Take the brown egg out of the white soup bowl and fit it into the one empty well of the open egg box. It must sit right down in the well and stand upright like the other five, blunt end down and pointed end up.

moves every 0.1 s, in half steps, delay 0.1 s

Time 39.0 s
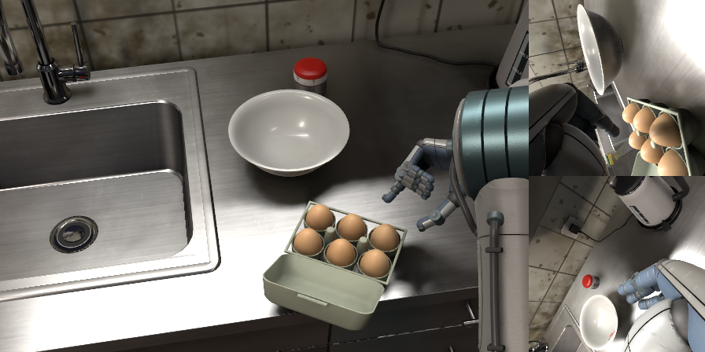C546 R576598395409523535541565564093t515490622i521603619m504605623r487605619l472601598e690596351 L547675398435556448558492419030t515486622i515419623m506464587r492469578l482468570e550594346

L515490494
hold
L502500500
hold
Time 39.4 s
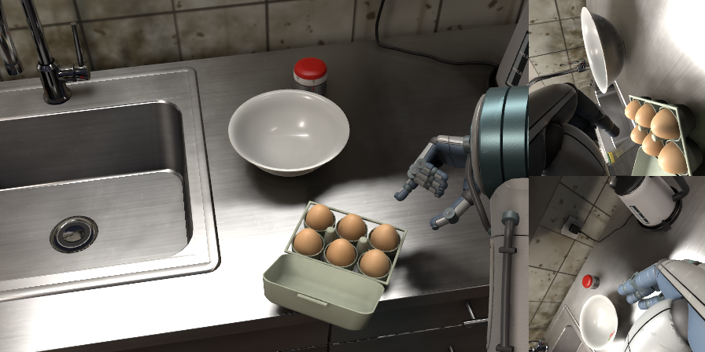C546 R576598395409523535541565564093t515490622i521603619m504605623r487605619l472601598e690596351 L550673397435556448558492419030t515486622i515419623m506464587r492469578l482468570e552593345

hold
hold
hold
hold
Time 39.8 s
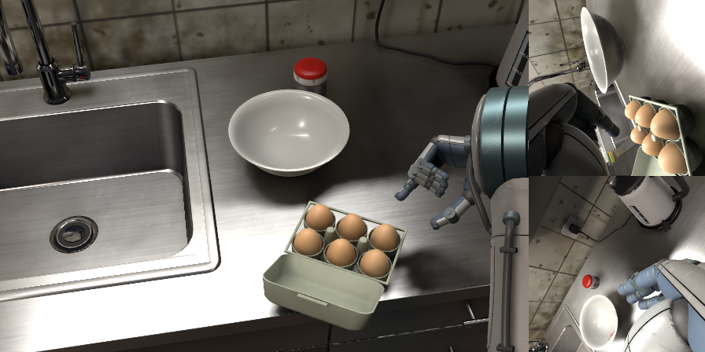C546 R576598395409523535541565564093t515490622i521603619m504605623r487605619l472601598e690596351 L550673397435556448558492419030t515486622i515419623m506464587r492469578l482468570e553593345

hold
hold
hold
hold
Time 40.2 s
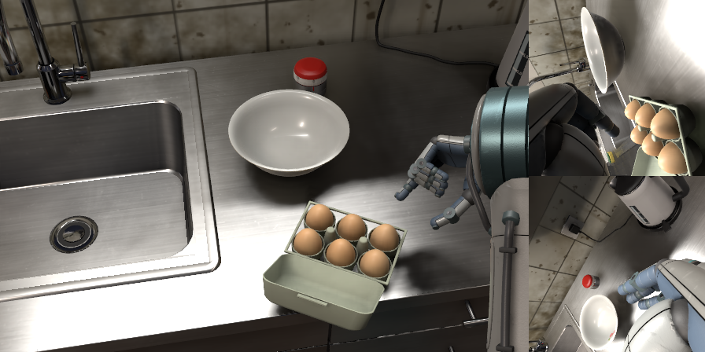C546 R576598395409523535541565564093t515490622i521603619m504605623r487605619l472601598e690596351 L550673397435556448558492419030t515486622i515419623m506464587r492469578l482468570e553593345

done
